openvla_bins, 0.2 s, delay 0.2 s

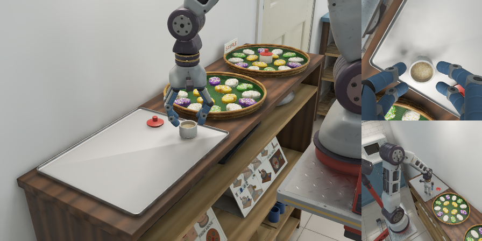R 19 -8 1070, 2 88 47, -100 5 -6, 46, tips 18 -31 147, 18 31 147, -18 31 147, -18 -31 147. Camera 544, -3 -89 -46

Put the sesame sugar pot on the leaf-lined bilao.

128 133 131 128 128 128 97 128 128 128 128 128 128 128 128 128 128 128 128
